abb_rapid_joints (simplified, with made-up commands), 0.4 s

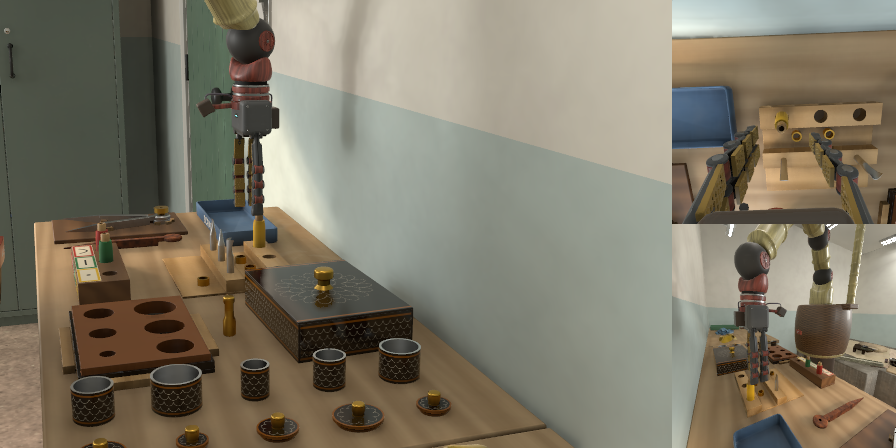R joints -35 44 31 68 0 37 30, 582 381 111, -1 -1 -100, 8 -100 1, 66. Torso joints 408. Camera 345 -1112 449, 25 94 -25, 97 -25 1
MoveAbsJ [-34.6,44.2,30.5,68.3,-0.2,37.1,30.0], v10, fine, tool0;
g_MoveTo 66.0;
Set_torso [408.4];

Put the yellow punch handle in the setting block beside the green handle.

MoveAbsJ [-34.3,45.3,29.8,66.7,-0.2,37.4,29.8], v40, fine, tool0;
